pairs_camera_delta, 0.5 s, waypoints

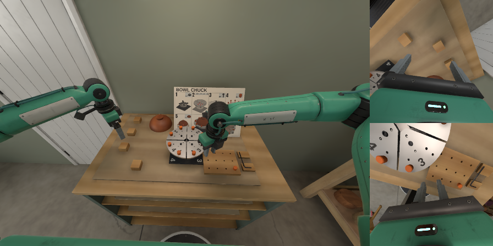R 110 129 548, -1 74 67, 89 -29 34, 29. L -324 35 590, 0 75 66, -69 -48 54, 104. Base. Camera 605, 0 -75 -66

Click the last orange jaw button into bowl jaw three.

R: position x=+125 y=+27 z=-1 rotation rx=-0.1 ry=+0.2 rz=-0.2 | L: position x=+0 y=+0 z=+0 rotation rx=+0.0 ry=-0.1 rz=+0.1 | base forward=+0 left=+0 turn_left=+0.0
